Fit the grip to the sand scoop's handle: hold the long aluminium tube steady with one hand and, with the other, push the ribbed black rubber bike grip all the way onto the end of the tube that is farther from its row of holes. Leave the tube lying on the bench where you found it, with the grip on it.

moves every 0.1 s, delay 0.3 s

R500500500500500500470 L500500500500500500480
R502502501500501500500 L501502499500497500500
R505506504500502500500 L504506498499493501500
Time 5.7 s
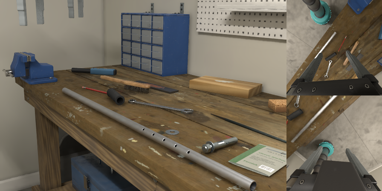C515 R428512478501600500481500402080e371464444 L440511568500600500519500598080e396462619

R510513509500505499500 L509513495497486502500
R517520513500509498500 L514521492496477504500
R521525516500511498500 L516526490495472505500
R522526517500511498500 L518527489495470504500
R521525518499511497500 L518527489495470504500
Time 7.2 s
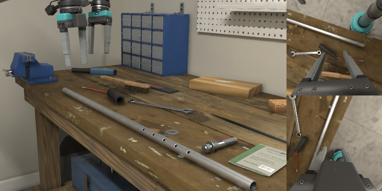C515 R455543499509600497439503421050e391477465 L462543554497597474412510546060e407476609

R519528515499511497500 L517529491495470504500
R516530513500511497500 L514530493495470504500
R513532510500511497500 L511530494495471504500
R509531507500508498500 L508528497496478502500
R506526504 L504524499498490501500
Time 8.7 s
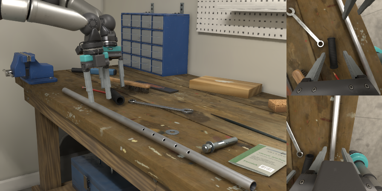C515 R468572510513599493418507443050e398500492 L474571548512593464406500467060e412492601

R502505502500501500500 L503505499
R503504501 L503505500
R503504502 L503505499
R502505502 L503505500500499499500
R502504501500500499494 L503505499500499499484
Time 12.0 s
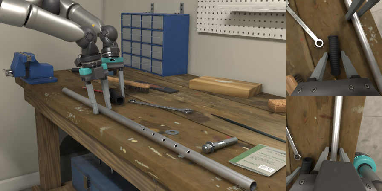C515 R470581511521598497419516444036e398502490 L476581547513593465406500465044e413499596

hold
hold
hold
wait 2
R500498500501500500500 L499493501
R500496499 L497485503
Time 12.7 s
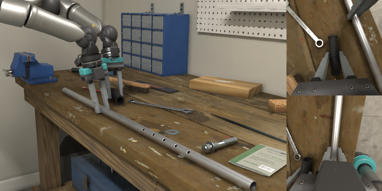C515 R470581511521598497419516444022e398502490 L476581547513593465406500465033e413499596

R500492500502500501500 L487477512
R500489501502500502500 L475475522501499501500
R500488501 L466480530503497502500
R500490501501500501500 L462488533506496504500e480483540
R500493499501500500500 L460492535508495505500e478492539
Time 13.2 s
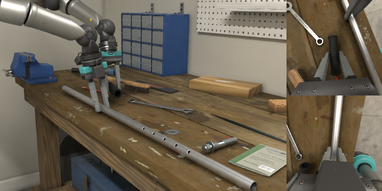C515 R470579511520598499419516444022e398501489 L473574551513593466406500465033e412494602

R501495500 L461493536508495504500e477495536
L461492536508495504500e475496534
L460494536508494505500e474501532
L461493536507494505500e472505531
L461493536507495505500e471504528
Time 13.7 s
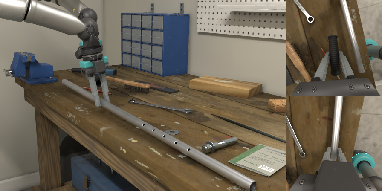C515 R470576511519598501419516444022e398499488 L453568569510597478410499457033e401485623

L461493536508495504500
L460493535508495504500
L458494532508494505500
L457497526508495505500
L464502509505497503500
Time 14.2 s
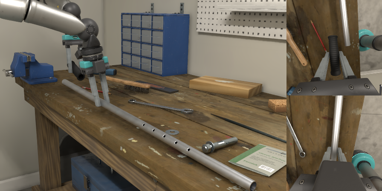C515 R470576511519598501419516444022e398499489 L432564588504600492415500448033e385486639

L474505493
L485506487
L493505489
hold
hold
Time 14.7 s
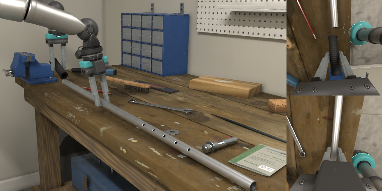C515 R470576511519598501419516444022e398499489 L413565594500600501418500443033e373490646

hold
L506500493
L511501486500501500500
L510501486
L506501492
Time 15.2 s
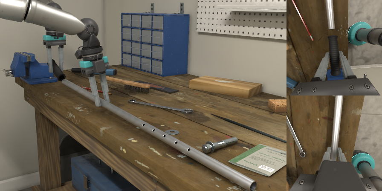C515 R470576511519598501419516444022e398499489 L413566592499600501418500443033e374490646

L503503497
L501505500
L500506500
L499505500
L499505500
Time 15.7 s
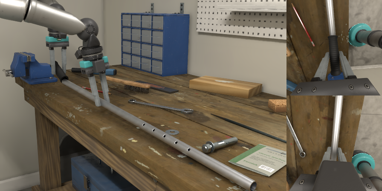C515 R470576511519598500419516444022e398499489 L417567587499600501417500444033e381488642

L500505500
L501504500498500498500
L501504499495500497500
R499499500 L500505498491500495500
L501506498489500493500
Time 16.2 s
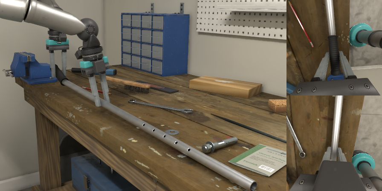C515 R470576511519598500419516444022e398499489 L417570587500600500417500444033e382489642

L501505498489500492500
L502504498490500492500
L502504498490500493500
L502504497491500493490
L502502497493500495490
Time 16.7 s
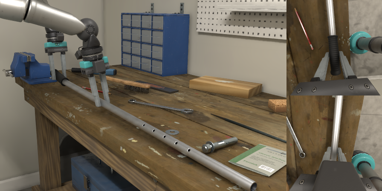C515 R470576511519598500419516444022e398499488 L417572587510598484418500443033e372493647

L502500497496500497490
L503499496
L504499494
L506498492
L507498491
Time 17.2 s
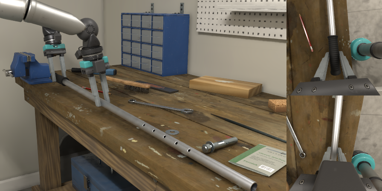C515 R471576510519598500419516444022e398499488 L417574586518595473418500443033e363496650

L505498492
hold
hold
hold
R496500507 L516499478
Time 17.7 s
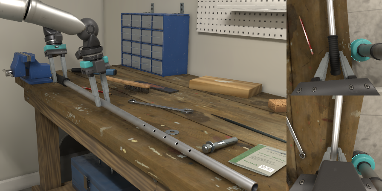C515 R471576510520598500419516444022e398498488 L419574584518595474418500443033e367495649

R492500512 L531500458
R481500531 L542499442
R468499548 L542499439
R470499545 L530496454
R481500530 L517494474
hold
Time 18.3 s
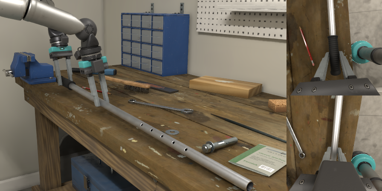C515 R469576512521598498418516445022e398496487 L428575572516596476418499443033e385492640

R487501524
R488501523 L511494486
R491502519 L508494491
R494502515 L504494496
R497502509 L501495501
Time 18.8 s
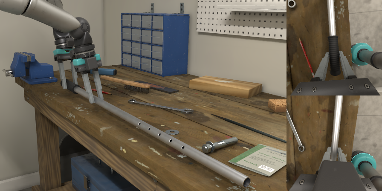C515 R465575517522597495418516445021e398492487 L433576564515596477418499443033e394491632

R500502502 L498497504
R501503499 L498498503
hold
hold
L500500500500500500500
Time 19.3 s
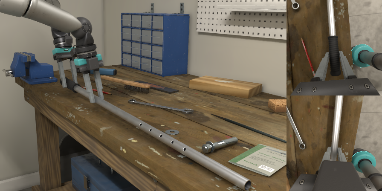C515 R465575520519598500419516444021e398494487 L432575565518595474418500443033e390492635

hold
hold
hold
L500500500
hold
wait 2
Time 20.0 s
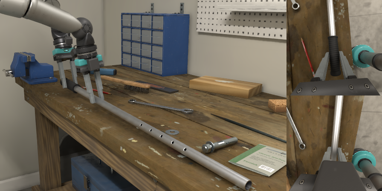C515 R465576519519598501419516444021e398495487 L432575565519595473418500443033e390492635

L500499501500500500511
hold
hold
hold
L499500500500500500516
L497492502
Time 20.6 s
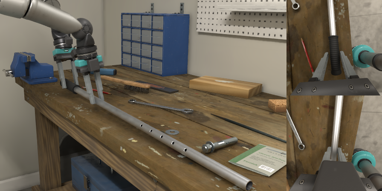C515 R465576519519598500419516444021e398495487 L433575565519594473418500443044e390492636

L494480506499500500500
R500500500 L493466508
R500503500 L494454508
R500507500499500500500 L496451506
R500509500499500499500 L498454503
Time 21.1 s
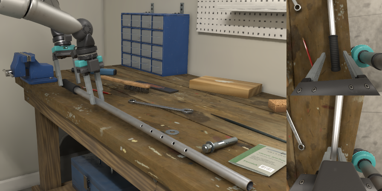C515 R465576519519598500419516444021e398495487 L431571566519594473418500443060e387491638

R500508500499500499500 L499465501
R500505499 L499477500
R500503500 L499488500
hold
L501500500
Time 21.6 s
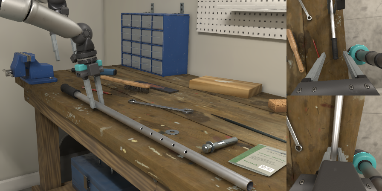C515 R465580518520598498419516444021e398497489 L429548569519594472418500443060e381486642

hold
hold
hold
hold
L502501500
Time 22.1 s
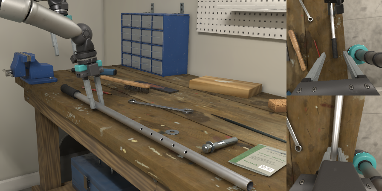C515 R465580518520598498419516444021e398498489 L429545569519594473418500443060e380486642

hold
hold
R500500500
hold
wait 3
R500499500
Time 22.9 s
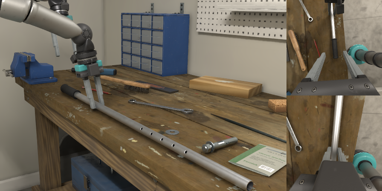C515 R465580518520598498419516444021e398498489 L430545569519594473418500443060e380486642

hold
hold
hold
R500500500500500500510
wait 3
R500499500500500500533
R500493500
R499483499
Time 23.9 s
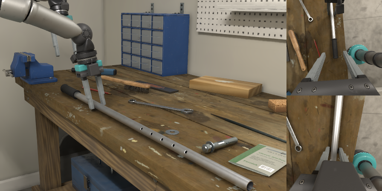C515 R465580518520598498419516444031e398498489 L430545569519594473418500443060e380486642

R495466496
R489454492
R482450488
R478455486
R479464486
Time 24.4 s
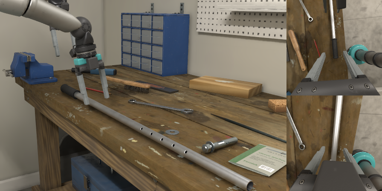C515 R464572518520598498419516444064e398492485 L430546569519594472418500443060e380486642

R483474488
R488484492
R493491495
hold
hold
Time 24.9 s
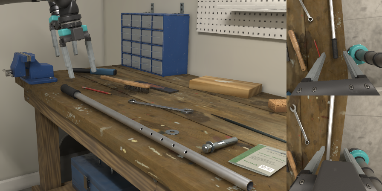C515 R455551511521598498419516444064e392474471 L430545569519594472418500443060e380486642

R500500500
hold
hold
hold
hold
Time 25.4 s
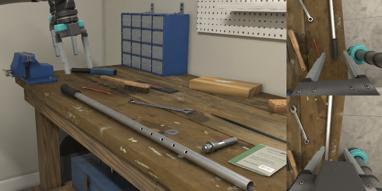C515 R453548510520598498419516444064e391472469 L430545569519594472418500443060e380486642

hold
hold
hold
hold
hold
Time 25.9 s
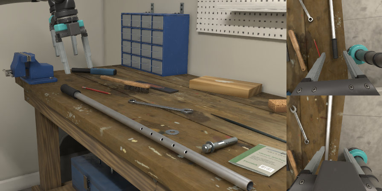C515 R453548510520598498419516444064e391472469 L430545569519594473418500443060e380486642

done
